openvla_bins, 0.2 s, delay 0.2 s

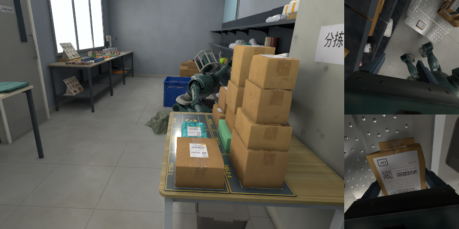R 354 350 2071, -2 94 34, 4 34 -94, 100. L 742 -411 2308, -4 93 36, -97 6 -25, 84. Base. Camera 1307, 3 -94 -34

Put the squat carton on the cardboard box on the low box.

133 95 114 127 127 127 219 128 128 128 128 128 128 196 128 128 128
